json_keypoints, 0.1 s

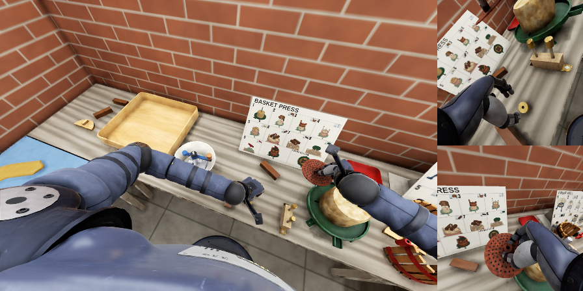R 488 -256 998, 29 30 -91, 72 -70 0, 7, tips 16 32 124, 16 62 125, 7 45 63, -10 43 56, -22 41 51. L 372 -47 843, -1 1 -100, -80 60 1, 43, tips 15 -18 124, 24 -76 125, 6 -76 125, -10 -40 66, -21 -39 60. Base. Head 17 55. Camera 120 20 1543, 55 17 -82, 29 -96 0
{"right": {"points": [452.9, -292.3, 1107.1, 478.4, -246.7, 998.2, 497.6, -265.3, 998.2], "thumb": [16.0, 31.9, 124.4], "index": [15.7, 62.5, 125.2], "middle": [6.5, 44.8, 62.9], "ring": [-9.7, 42.7, 56.2], "little": [-21.6, 41.4, 51.0]}, "left": {"points": [372.6, -48.0, 962.5, 346.8, -28.2, 842.8, 397.0, -66.2, 842.3], "thumb": [15.2, -18.1, 124.3], "index": [23.8, -75.9, 125.4], "middle": [6.3, -76.2, 125.1], "ring": [-10.0, -40.0, 66.2], "little": [-21.4, -39.2, 59.8]}, "base": [0.0, 0.0, 0.000], "head": [0.297, 0.959]}

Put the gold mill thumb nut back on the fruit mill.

{"right": {"points": [452.8, -291.5, 1107.5, 480.5, -248.5, 998.5, 494.9, -262.4, 998.5], "thumb": [17.0, 43.1, 121.3], "index": [17.0, 51.7, 121.8], "middle": [6.5, 44.4, 63.0], "ring": [-9.8, 43.0, 56.1], "little": [-21.1, 41.1, 51.5]}, "left": {"points": [371.2, -46.6, 934.4, 345.8, -27.9, 814.5, 395.7, -65.6, 814.4], "thumb": [15.0, -18.3, 124.6], "index": [23.7, -75.2, 125.6], "middle": [5.6, -76.0, 125.3], "ring": [-10.0, -40.0, 65.4], "little": [-21.0, -38.5, 59.3]}, "base": [0.0, 0.1, 0.000]}
